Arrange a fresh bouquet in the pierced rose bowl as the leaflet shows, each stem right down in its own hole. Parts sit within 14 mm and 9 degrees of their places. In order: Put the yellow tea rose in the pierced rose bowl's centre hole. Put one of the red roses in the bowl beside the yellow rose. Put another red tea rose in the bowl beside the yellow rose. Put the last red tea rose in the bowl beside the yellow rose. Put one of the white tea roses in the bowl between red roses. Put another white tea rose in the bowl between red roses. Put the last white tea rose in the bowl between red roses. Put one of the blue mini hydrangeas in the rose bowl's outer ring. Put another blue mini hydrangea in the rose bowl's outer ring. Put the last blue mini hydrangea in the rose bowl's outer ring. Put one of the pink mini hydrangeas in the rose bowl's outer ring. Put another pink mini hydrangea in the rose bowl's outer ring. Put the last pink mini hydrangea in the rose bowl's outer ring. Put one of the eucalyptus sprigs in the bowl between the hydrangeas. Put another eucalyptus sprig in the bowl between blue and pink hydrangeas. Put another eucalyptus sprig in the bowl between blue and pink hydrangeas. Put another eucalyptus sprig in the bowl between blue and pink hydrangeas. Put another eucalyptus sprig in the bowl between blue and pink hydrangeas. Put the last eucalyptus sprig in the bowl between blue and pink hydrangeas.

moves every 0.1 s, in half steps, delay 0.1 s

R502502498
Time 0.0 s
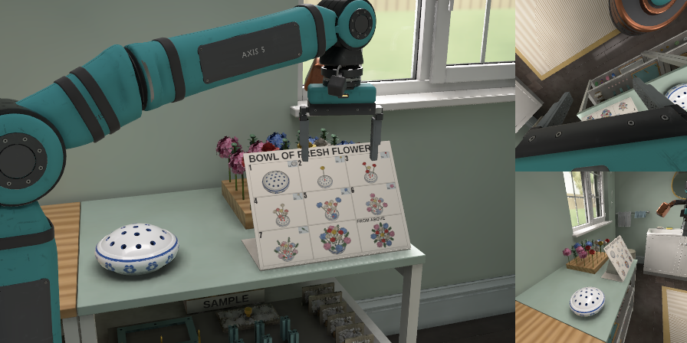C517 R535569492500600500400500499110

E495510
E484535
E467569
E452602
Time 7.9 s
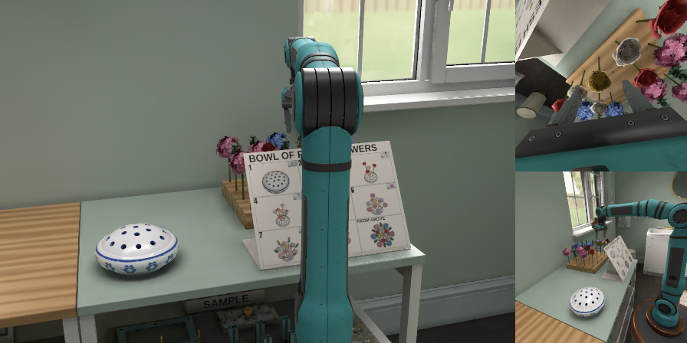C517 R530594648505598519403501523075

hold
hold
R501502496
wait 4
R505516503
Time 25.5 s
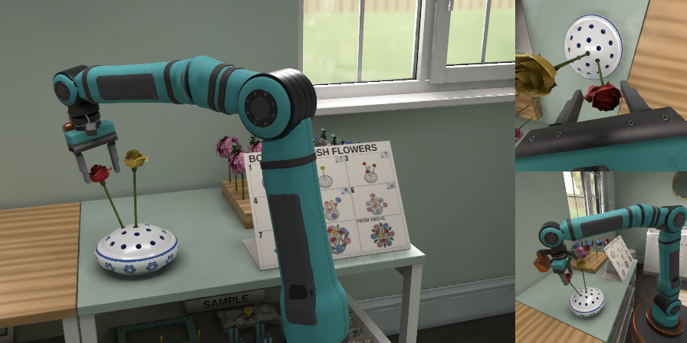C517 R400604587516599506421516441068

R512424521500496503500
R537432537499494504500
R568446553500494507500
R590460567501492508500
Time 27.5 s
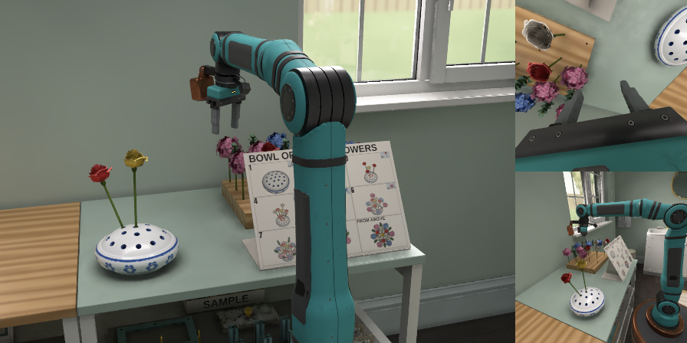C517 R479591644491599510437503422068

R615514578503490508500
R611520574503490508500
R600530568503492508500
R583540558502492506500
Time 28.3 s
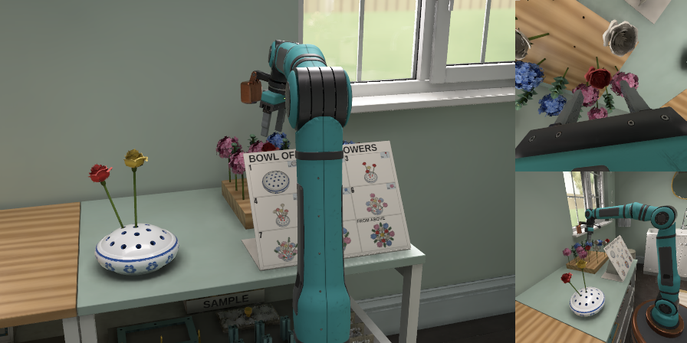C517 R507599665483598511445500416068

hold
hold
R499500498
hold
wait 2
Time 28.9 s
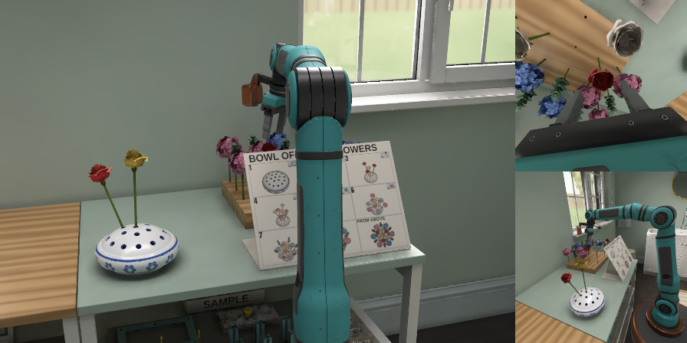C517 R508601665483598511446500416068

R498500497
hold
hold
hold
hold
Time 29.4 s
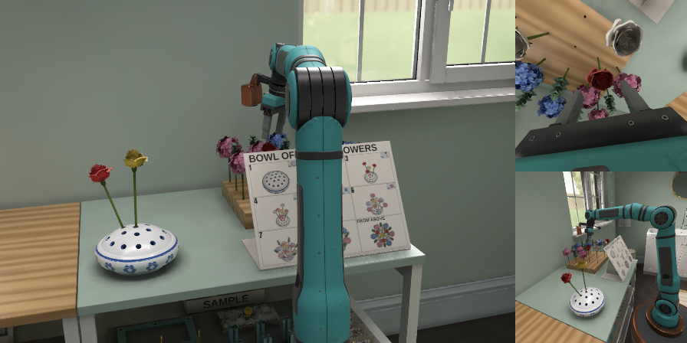C517 R507601665483598511446500416068

R496516501500500500507
R491536504
R485564507
R484578508
R487572506
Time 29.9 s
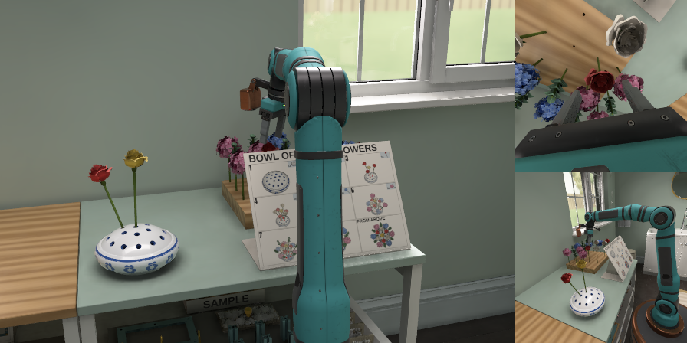C517 R506607666483598511446500416075

R491554504
R496528501
hold
R501504497
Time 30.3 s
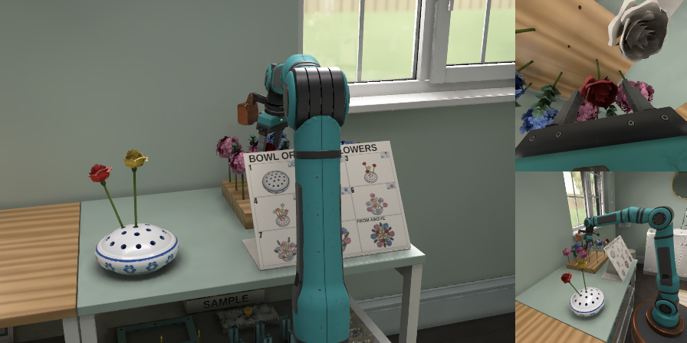C517 R504616667483598511446500416075

hold
hold
hold
hold
R499500498500500500478
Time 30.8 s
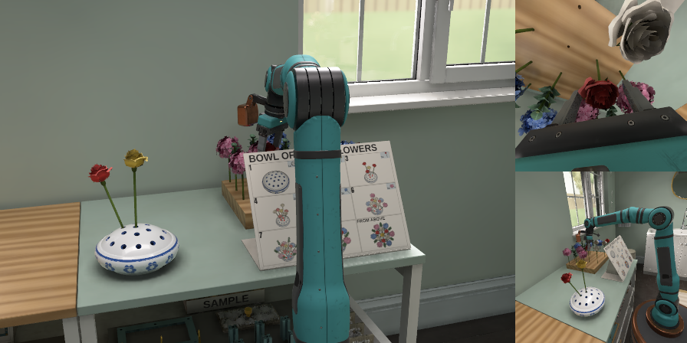C517 R504616667483598511446500416075

hold
hold
R502500499
R501490497
R501474497
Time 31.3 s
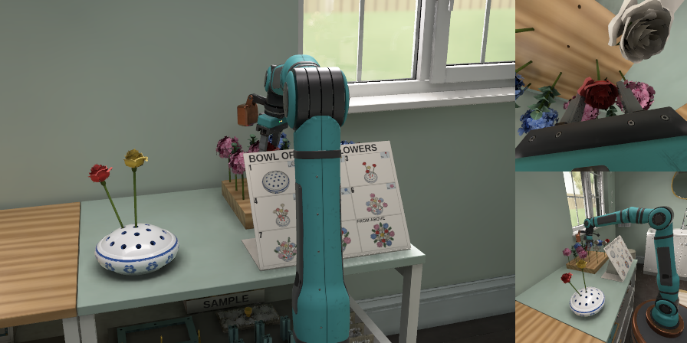C517 R504616667483598511446500416056

R501454497
R501436497
R498426494
R495422484502502499500
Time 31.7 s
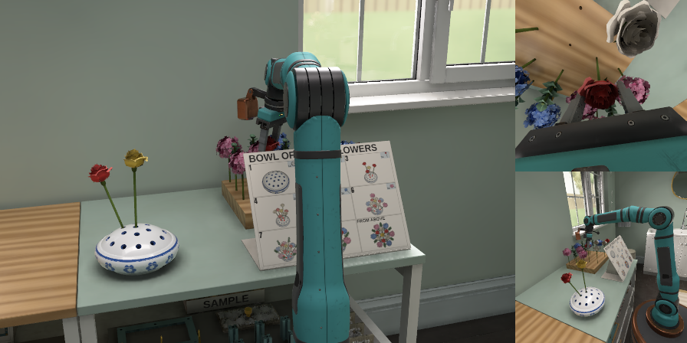C517 R504608667483598511446500416056

R486426464
R475436435502506499500
R459450409503506501500
R447464391506508501500
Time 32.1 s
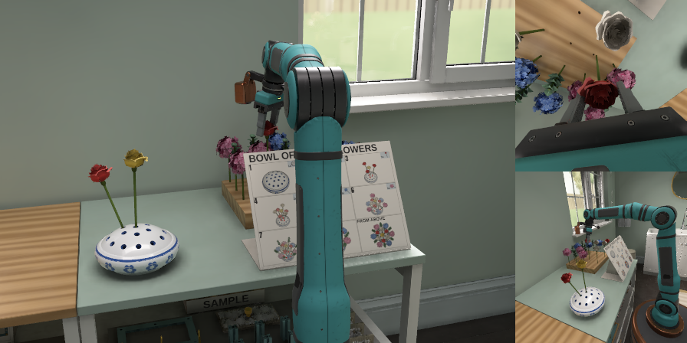C517 R501596661484598512444501417056

R437472383506508501500
R429478381507510503500
R423482383505510504500
R419486385506510505500
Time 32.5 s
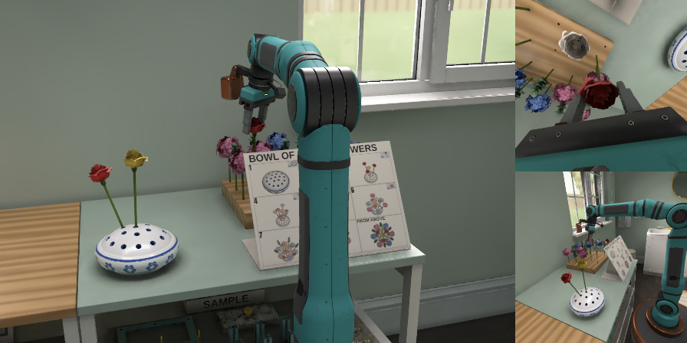C517 R490591641484597516440503420056

R419488388506510505500
R419488388508510507500
R417488387508508506500
R417486387508508506500
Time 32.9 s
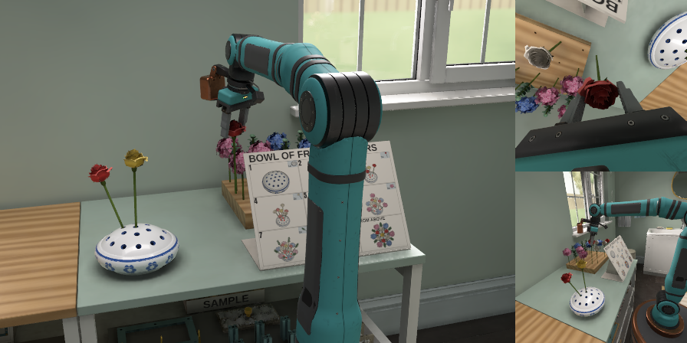C517 R476589623483596522435505425056

R417488387507508505500
R417488387507510507500
R417488386507510507500
R416488386507508507500
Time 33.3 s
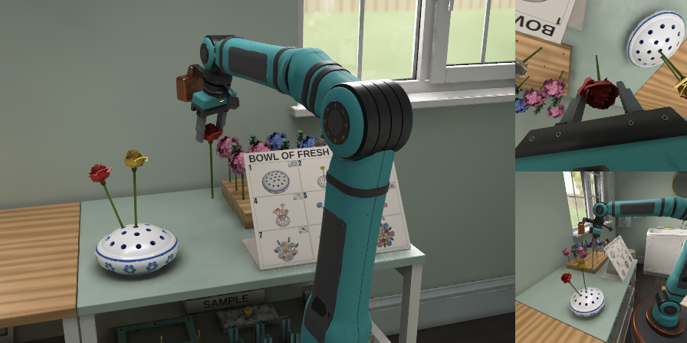C517 R462587604481594527430507428056

R414488388507508504500
R414490388507508504500
R414492387507510507500
R414492387507510507500
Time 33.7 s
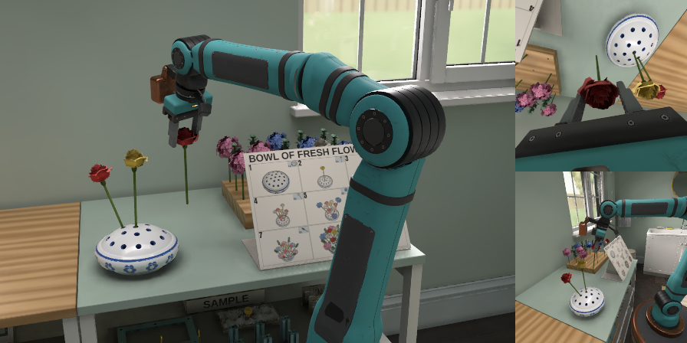C517 R448585585480592533426508433056

R415498389507508507500
R414504392506508505500
R421516405506506505500
R433530427505506504500
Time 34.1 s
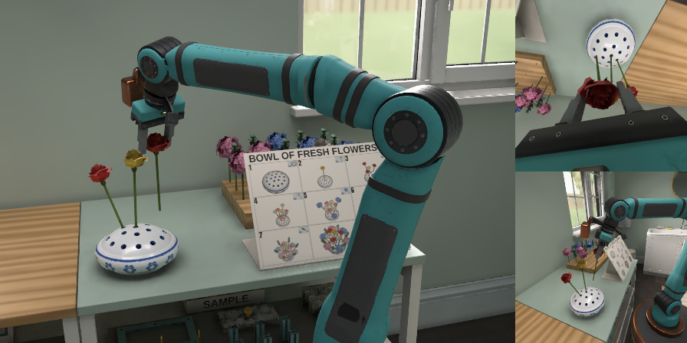C517 R434584566479590539422509438056

R450540453
R470542479500502503500
R485534493
hold
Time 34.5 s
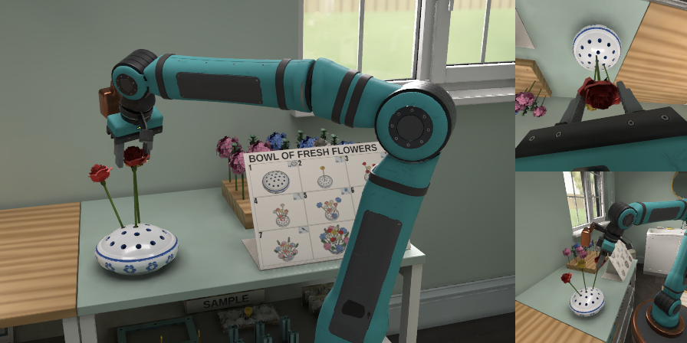C517 R426590559479589541421509439056

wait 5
R501502496
hold
hold
R500514500
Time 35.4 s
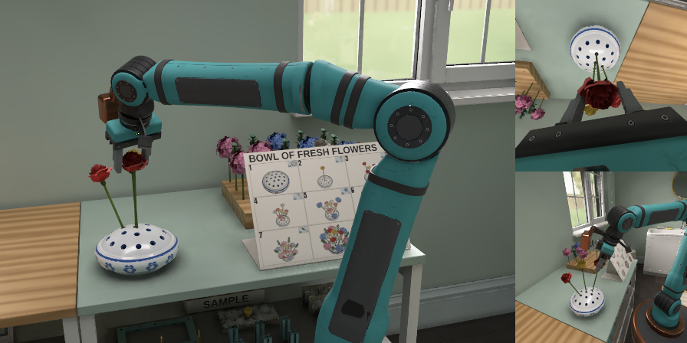C517 R426591559478589540421508439056

R498528503499500502500
R497538508
R496542509
R497546510
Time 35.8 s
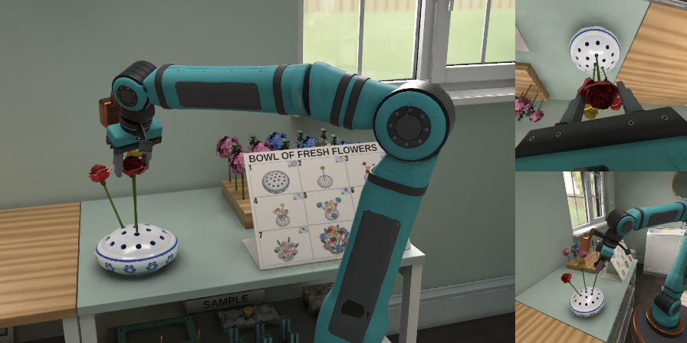C517 R425596561478589540421507439056

R496554512
R497552510
R496544509
R498530503
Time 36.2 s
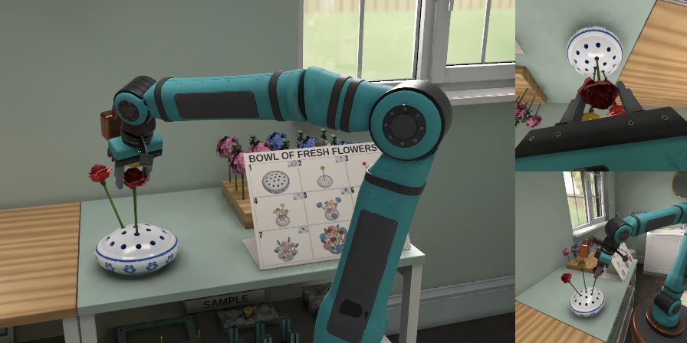C517 R425603563478589540421507439056

R499518502
R500510500
hold
hold
